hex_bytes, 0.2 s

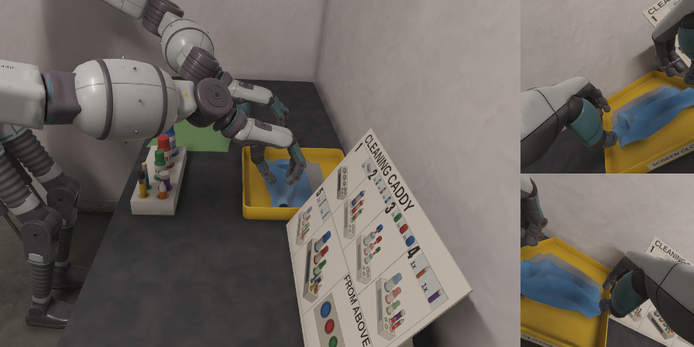R 76 507 788, 26 97 2, 97 -26 2, 21, tips 22 38 153, 30 80 154, 6 79 154. L 46 498 989, 35 94 0, -94 35 -3, 47, tips 21 -24 153, 29 -92 155, 6 -92 154. Base. Camera 611, 3 54 84, 100 -6 0

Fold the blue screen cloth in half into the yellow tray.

80D86C8488917F77FEDCD8008008008008008008007D48018008008008008008009A0800800800800800800800800800800800800
